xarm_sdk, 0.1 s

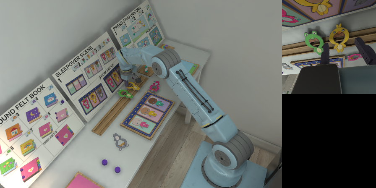R 678 -237 809, -1 0 -100, -2 -100 0, 60. Camera 112 568 1751, 35 -60 -72, -87 -50 -1
arm.set_servo_cartesian([677.6, -236.8, 809.4, 180.0, 0.4, -1.0])
arm.set_gripper_position(712)

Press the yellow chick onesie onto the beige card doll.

arm.set_servo_cartesian([677.1, -235.9, 802.4, 180.0, 0.3, -1.0])
